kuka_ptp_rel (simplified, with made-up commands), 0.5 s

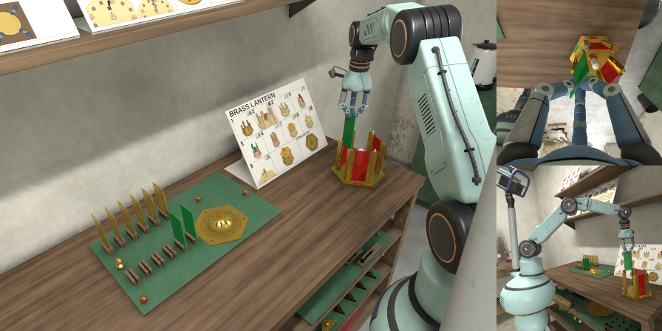R joints 42 41 65 5 70 75, 472 -407 1066, 2 1 -100, -47 -88 -2, 0, tips 0 -8 146, 6 5 145, -5 5 146. Torso joints 312. Base. Camera -53 526 1587, 61 -55 -57, -69 -72 -5

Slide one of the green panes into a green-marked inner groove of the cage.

PTP_REL {A1 -0.35, A2 3.09, A3 3.71, A4 0.23, A5 -6.81, A6 -0.28}
GRIP(18.3)
